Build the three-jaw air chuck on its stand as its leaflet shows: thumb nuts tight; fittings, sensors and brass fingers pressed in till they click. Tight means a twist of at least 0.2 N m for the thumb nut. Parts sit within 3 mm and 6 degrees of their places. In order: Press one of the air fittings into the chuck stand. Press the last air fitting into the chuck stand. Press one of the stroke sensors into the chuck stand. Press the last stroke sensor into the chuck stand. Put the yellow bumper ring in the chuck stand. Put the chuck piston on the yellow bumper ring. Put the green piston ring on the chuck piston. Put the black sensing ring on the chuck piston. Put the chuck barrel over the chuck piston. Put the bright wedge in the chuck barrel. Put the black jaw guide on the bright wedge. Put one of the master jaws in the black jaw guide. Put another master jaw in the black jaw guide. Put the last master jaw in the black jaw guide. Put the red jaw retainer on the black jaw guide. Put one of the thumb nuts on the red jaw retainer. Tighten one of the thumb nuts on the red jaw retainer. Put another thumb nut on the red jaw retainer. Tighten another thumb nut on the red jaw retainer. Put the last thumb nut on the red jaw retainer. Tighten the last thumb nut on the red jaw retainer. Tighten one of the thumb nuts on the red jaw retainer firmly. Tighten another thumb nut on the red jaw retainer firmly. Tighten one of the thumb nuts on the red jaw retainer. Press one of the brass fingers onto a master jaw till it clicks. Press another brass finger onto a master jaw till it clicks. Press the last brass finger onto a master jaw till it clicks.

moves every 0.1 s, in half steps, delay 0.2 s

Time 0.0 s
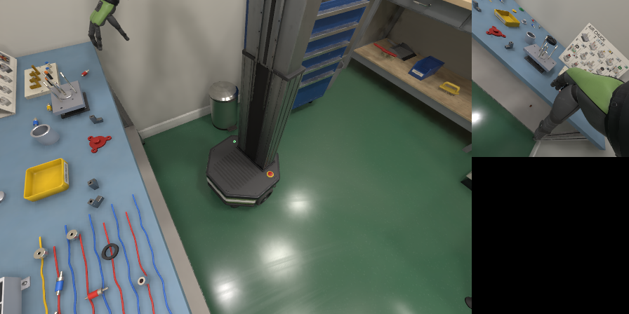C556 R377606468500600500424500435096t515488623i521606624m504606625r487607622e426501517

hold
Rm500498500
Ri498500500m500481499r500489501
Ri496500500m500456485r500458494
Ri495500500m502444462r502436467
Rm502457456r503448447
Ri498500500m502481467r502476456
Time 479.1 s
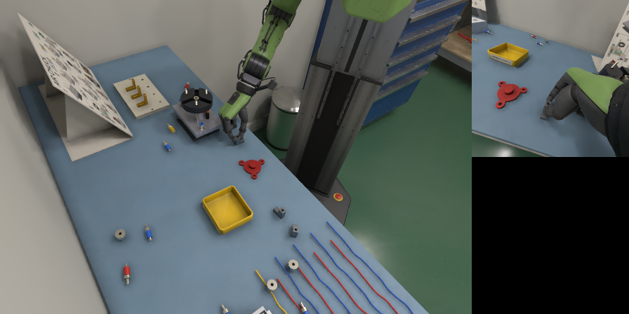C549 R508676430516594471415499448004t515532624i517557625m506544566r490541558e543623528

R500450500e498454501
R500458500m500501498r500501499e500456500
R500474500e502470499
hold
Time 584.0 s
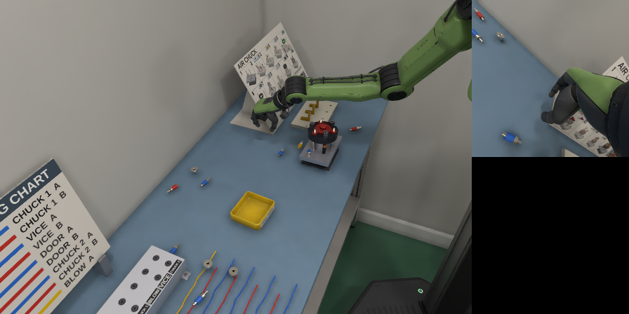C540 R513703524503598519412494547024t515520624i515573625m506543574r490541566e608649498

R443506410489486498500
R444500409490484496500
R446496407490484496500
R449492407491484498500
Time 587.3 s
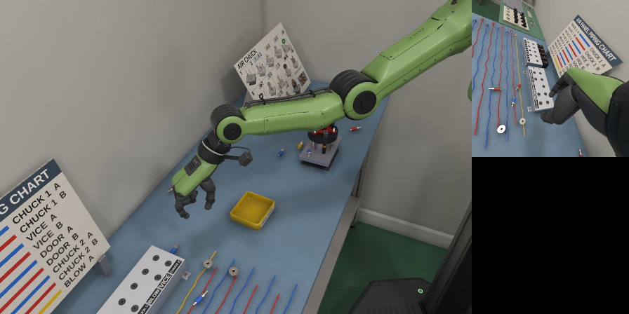C540 R468667400500600500410500457024t515520624i515573625m506543574r490541566e559617433

R499544502e500542500
R500552500e500544500
R500554500e500542500
R500548500e500542500
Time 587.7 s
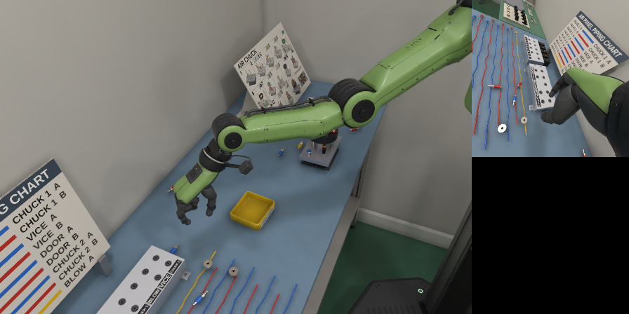C540 R468674400500600500410500457024t515520624i515573625m506543574r490541566e559623433

R500544500e500542500
R500542500e500542500
R500540500e500542500
R500540500e500542500
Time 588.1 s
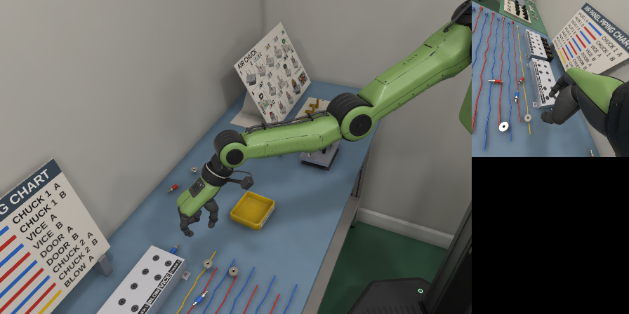C540 R468685400500600500410500457024t515520624i515573625m506543574r490541566e559633433

R500540500e500542500
R500542500e500542500
R500540500e500542500
R500542500e500542500
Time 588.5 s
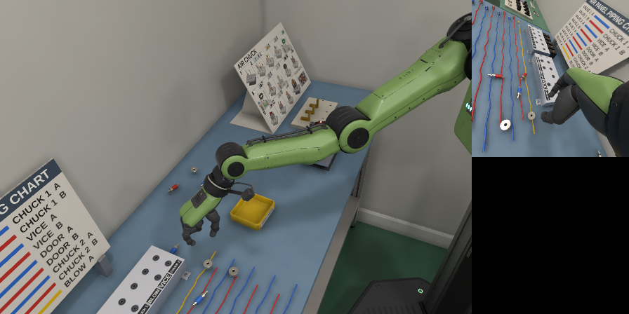C540 R468694400500600500410500457024t515520624i515573625m506543574r490541566e559642433

R500542500e500542500
R500542500e500542500
R500540500e500542500
R500536500e500542500
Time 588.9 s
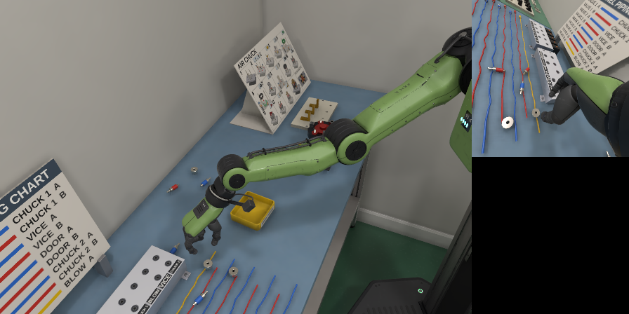C540 R468704400500600500410500457024t515520624i515573625m506543574r490541566e559653433

R500528500e500542500
R500516500e500526500
R500504500
hold
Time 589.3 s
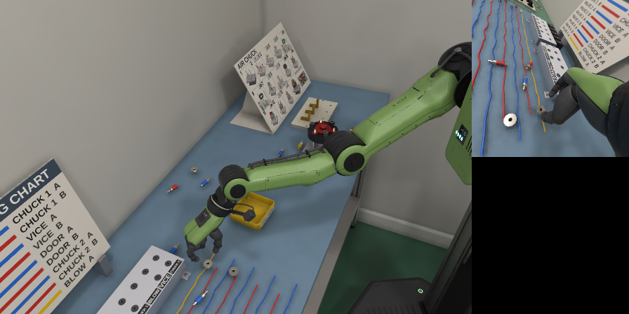C540 R468711400500600500410500457024t515520624i515573625m506543574r490541566e559661433

hold
hold
hold
hold
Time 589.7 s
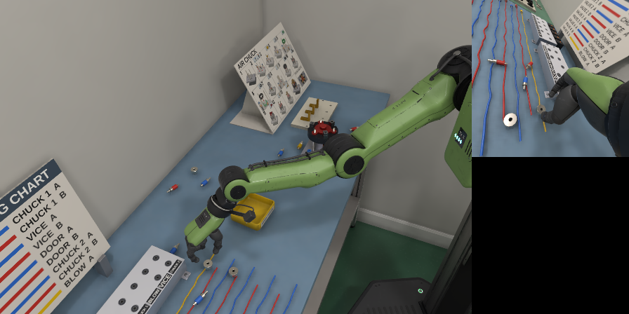C540 R468711400500600500410500457024t515520624i515573625m506543574r490541566e559661433

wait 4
R502514501500502500500
R502528501
R502536501500502500500
R500534503500502500500
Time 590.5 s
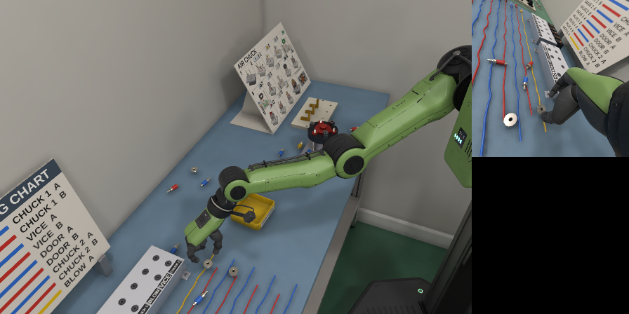C540 R469713400500600500410500457024t515520624i515573625m506543574r490541566e559661433

R500532503500502500500
R500524500
R501514498
R500504500
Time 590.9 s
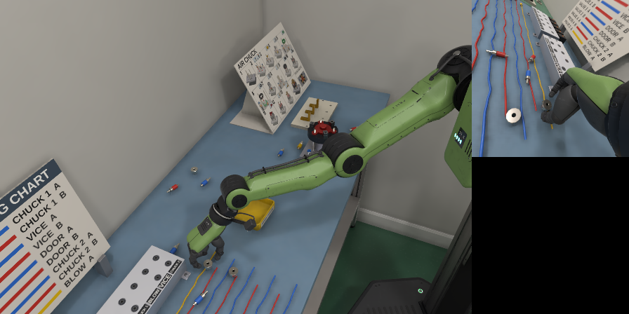C540 R469720401500600500409500458024t515520624i515573625m506543574r490541566e559660434

hold
hold
Rt500504500i500497500
hold
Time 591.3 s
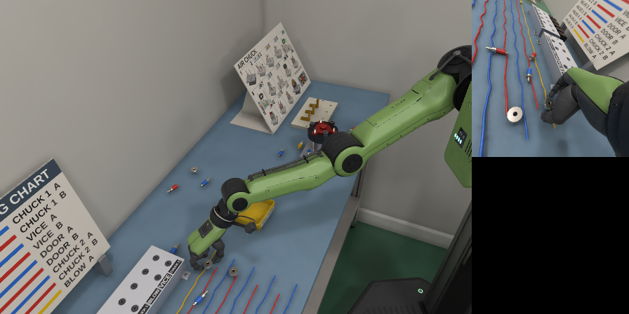C540 R469721401500600500409500459024t515520624i515573625m506543574r490541566e558660434

Rt500504500i500497500
Rt500504500i500497500
Ri500497500
Rt500503500
Rt500503500i500497500
Rt500503500i500497500
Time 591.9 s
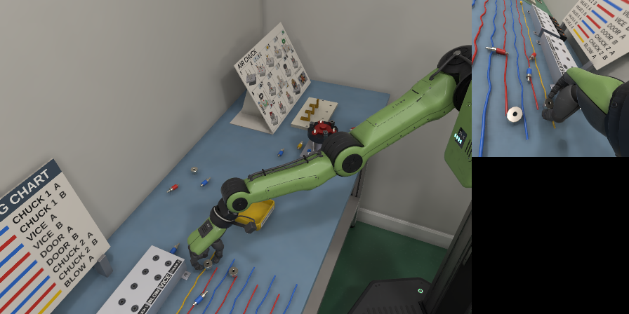C540 R469721401500600500409500459015t515526624i516569625m506543574r490541566e558660434

Rt500503500
Rt499503500i499497500
Rt499503500i499501500
Rt500502499i500497499m500500499r500500499
Rt501506498i501493498m500500497r500500497
Rt501506498i501491498
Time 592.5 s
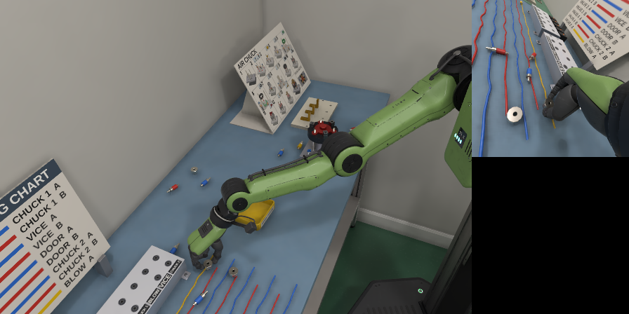C540 R469721401500600500409500459011t515529624i515567625m506543574r490541566e559660434

Rt501507499m500500497r500500497
Ri501494499m500500497r500500497
Ri501494499m500500497
Rt501508498i501493498m500500497r500500497
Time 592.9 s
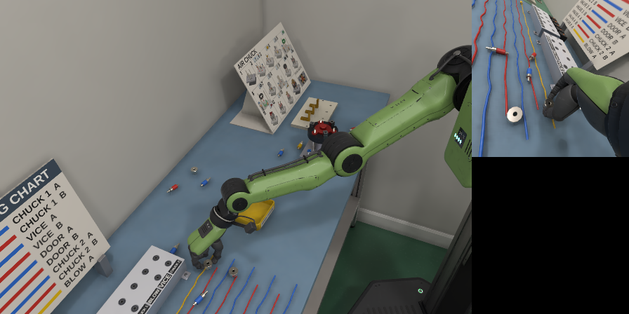C540 R469721401500600500409500459010t515529624i515565625m506543571r490541563e559660434

Rt500505499i500495499m500500497r500500497
R500498500t500503499i500497499m500500497r500501498
R500488500m500501499e500490500
R500476500r500501501e500474500
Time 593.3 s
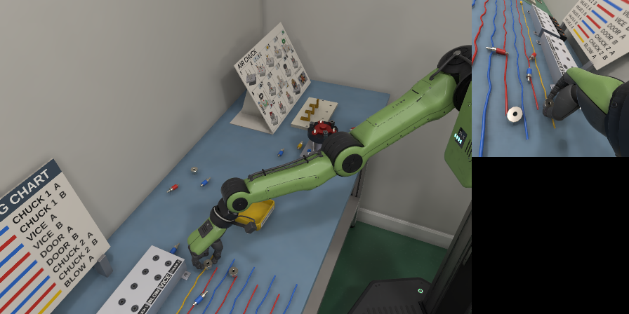C540 R469721401500600500409500459010t515530624i515566625m506543567r490541559e559660434

R500462500m500500501e500462500
R501452498e503462500
R501450498e503464500
R500454500e503464500
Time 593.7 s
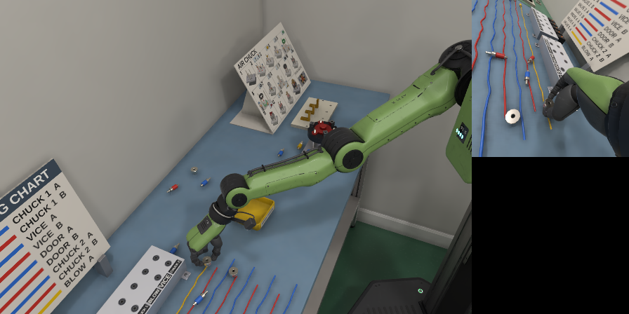C540 R469715401500600500409500459011t515529624i515566625m506544567r490542560e559654434

R500458500e500462500
R500462500e500460500
R500460500e500460500
R500462500e500460500
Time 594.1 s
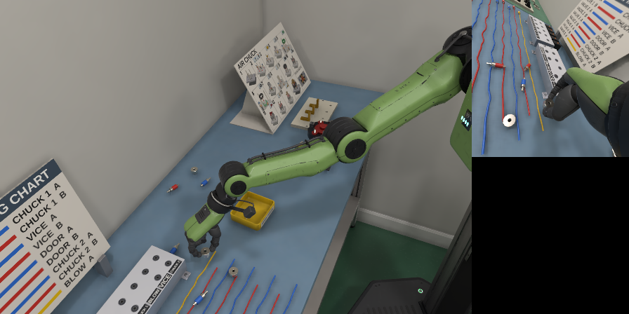C540 R469705401500600500409500458010t515529624i515566625m506544567r490542560e559646433

R500460500e500462500
R500462500e500464500
R500462500e502464501
R503462500e502464501
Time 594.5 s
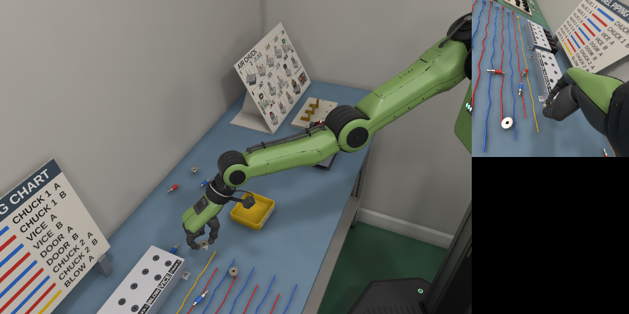C540 R469698401500600500409500458010t515529624i515566625m506544567r490542560e559639433

R501460498e500458500
R500460500e500458500
R500460500e500460500
R500462500e500460500
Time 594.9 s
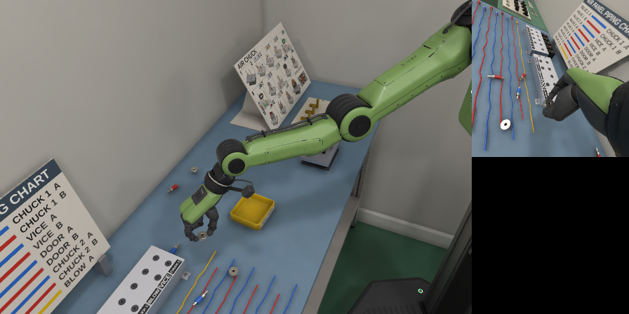C540 R469690401500600500409500458010t515529624i515566625m506544567r490542560e559631433

R500466500e500458500
R500474500e497456500
R500486500e499474502
Re500492500
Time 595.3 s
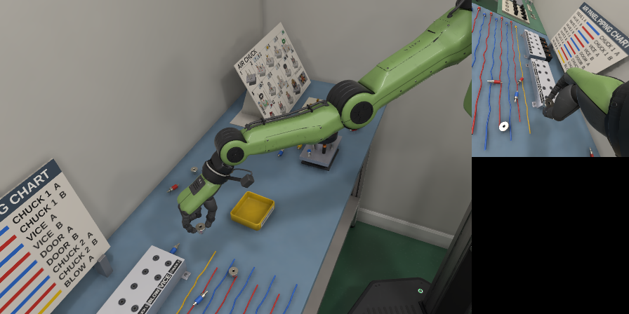C540 R469681401500600500409500458010t515529624i515566625m506544567r490542560e559620434

hold
hold
hold
R501498520497508497500
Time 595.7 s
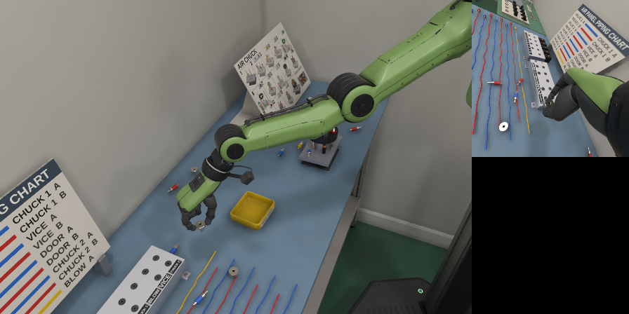C540 R469680401500600500409500458010t515529624i515566625m506544567r490542560e559619434

R504498541495516493500
R508498563494522492500
R512496577494526492500
R520494587494530489500
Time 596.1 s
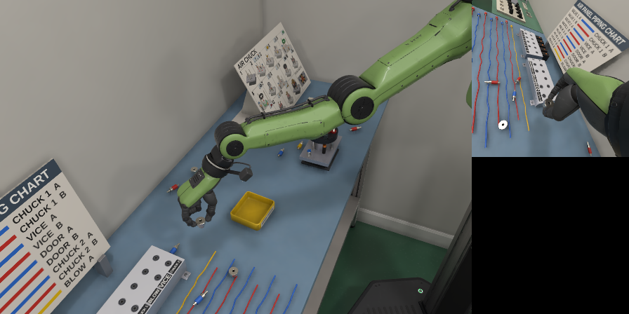C540 R469680405502600498407501464010t515529624i515566625m506544567r490542560e560622435

R527490590494532489500
R539488592494534489500t500505499i501495499
R546488591495534488500t500506499i501494499
R554486590496532489500i501493499m500501499r500500499
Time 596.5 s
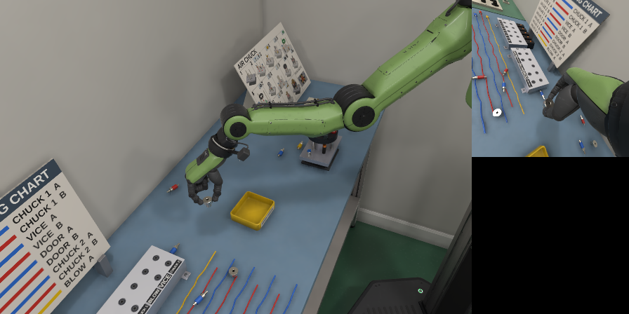C540 R474678424509599491401507487010t515529624i515566625m506544567r490542560e567636445

R561482585498532490500t500507498m500501498r500500498
R567480578498532490500i501492498m500500497r500501497
R571478573499530492500t501508498i501492498m500500497
R578478566501528493500m500501498
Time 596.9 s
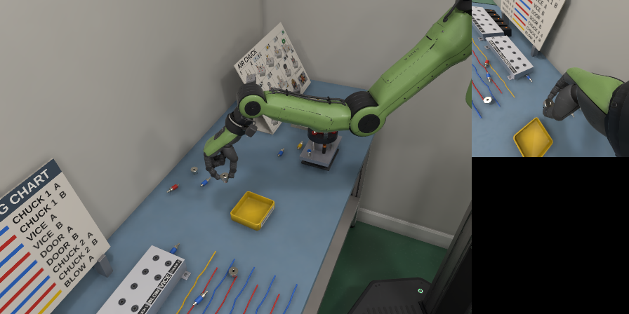C540 R486675442513598486402514511010t515530624i516566625m506544566r490542558e576646454

R582478561501528493500
R586478557501528493500
R587480555501530493500
R587490555502530494500
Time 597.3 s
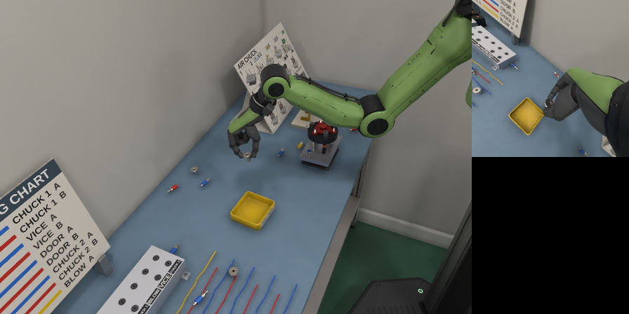C540 R501671454513598483406518529010t515530624i516565625m506545563r490543557e583652460

R585504558504530495500
R579518564505532497500
R572530569507534498500
R567538572510534498500t501507498i500493498r499500499
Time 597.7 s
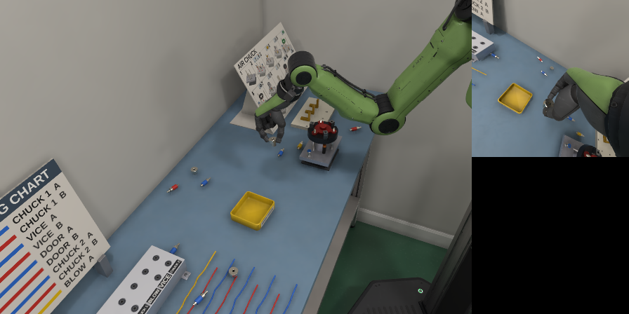C540 R519669466512598482415520550010t515530624i516565625m506545563r490543557e595657470

R563540574510532501500t501506499i500494499
R563538574511530502500t501504499i500496499m500499502r500499501
R561534573511528502500m500499503r500499503
R560528568510526504500m500499503
